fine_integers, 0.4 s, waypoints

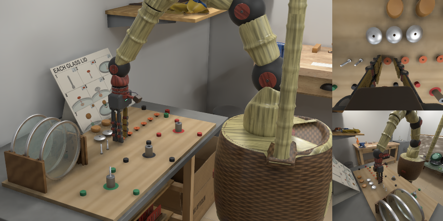R 595 -73 43, 0 0 -100, -17 -98 0, 38. Base. Camera -52 1391 772, 28 -89 -37, -95 -30 1
59452,-7281,4257,-31281,2748,55,3799,0,0,0

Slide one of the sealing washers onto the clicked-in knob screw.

59478,-7310,4187,-31277,2748,73,1900,-5,-11,1
